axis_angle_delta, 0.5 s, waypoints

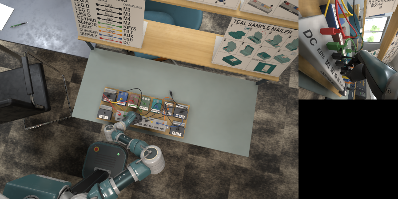R 472 -289 948, 6 -73 -68, 100 2 7, 0, tips 15 36 124, 16 57 125, 6 45 63, -10 43 56, -22 42 51. Base. Camera 415 -371 2155, 16 4 -99, 22 -98 -1

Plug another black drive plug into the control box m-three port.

position: -0.4 -0.2 -0.9; rotation: -0.06 -1.00 0.01 1.4; gripper: 0.0; thumb: 0.7 4.2 -2.4; index: 0.9 -3.9 -2.5; middle: 0.0 0.0 0.0; ring: 0.0 0.0 0.0; little: 0.1 -0.1 0.0
base: 0.0 0.0 0.0
